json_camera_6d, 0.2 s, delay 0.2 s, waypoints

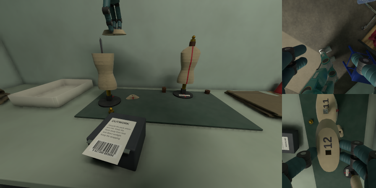R -110 -259 378, 0 92 40, 13 -40 91, 33, tips 0 -26 145, 12 23 146, -12 24 146. L -419 155 -367, 1 92 40, -45 -35 82, 73, tips 0 46 145, 12 -44 147, -12 -44 147. Base. Head -52 24. Camera 1055, 0 -92 -40
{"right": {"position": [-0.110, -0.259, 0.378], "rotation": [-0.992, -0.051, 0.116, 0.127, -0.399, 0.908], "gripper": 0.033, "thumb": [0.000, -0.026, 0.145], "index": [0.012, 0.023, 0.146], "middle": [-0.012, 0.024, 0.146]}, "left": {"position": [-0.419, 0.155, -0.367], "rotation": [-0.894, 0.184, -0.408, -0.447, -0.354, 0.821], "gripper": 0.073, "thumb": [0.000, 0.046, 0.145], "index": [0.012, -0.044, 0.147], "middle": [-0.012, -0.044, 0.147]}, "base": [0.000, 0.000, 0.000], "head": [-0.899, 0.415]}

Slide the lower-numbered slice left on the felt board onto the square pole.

{"right": {"position": [-0.170, -0.263, 0.383], "rotation": [-0.994, -0.041, 0.105, 0.113, -0.410, 0.905], "gripper": 0.018, "thumb": [0.000, -0.011, 0.140], "index": [0.012, 0.012, 0.143], "middle": [-0.012, 0.012, 0.143]}, "left": {"position": [-0.419, 0.155, -0.366], "rotation": [-0.895, 0.185, -0.405, -0.446, -0.355, 0.822], "gripper": 0.073, "thumb": [0.000, 0.046, 0.145], "index": [0.012, -0.044, 0.147], "middle": [-0.012, -0.045, 0.147]}, "base": [0.000, 0.000, 0.000], "head": [-0.899, 0.415]}
